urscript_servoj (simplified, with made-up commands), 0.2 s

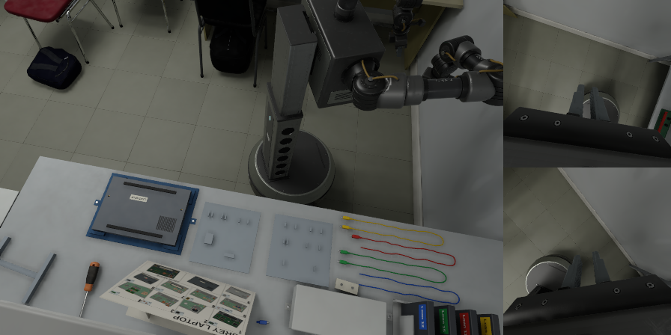R joints 103 21 -109 118 -68 -14 -36, 507 -120 122, 30 10 -95, 64 -76 13, 21. L joints 108 18 -115 129 -64 -17 -2, 456 118 124, 30 -11 -95, -33 -94 1, 13. Torso joints 737. Base. Camera -450 -852 1239, 9 43 -90, 98 -21 0
right: servoj([1.7965, 0.3700, -1.9071, 2.0677, -1.1828, -0.2511, -0.6208])
right: rq_move(206)
left: servoj([1.8835, 0.3193, -2.0079, 2.2579, -1.1099, -0.2994, -0.0306])
left: rq_move(226)
set_torso([0.737])
set_base([0.000, 0.000, 0.0000])

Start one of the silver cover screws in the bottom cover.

right: servoj([1.7969, 0.3708, -1.9071, 2.0700, -1.1828, -0.2519, -0.6198])
left: servoj([1.8842, 0.3177, -2.0077, 2.2590, -1.1109, -0.2998, -0.0277])
set_base([0.018, -0.001, -0.0944])
